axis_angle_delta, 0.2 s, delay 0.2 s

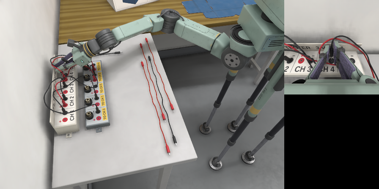R 1005 -39 103, 88 7 -47, 8 -100 0, 10. Base. Camera 728 667 772, -7 -61 -79, -99 12 0

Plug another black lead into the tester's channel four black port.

position: -0.4 0.0 -1.0; rotation: 1.00 -0.08 -0.01 0.5; gripper: 0.7
base: 0.0 0.0 0.0
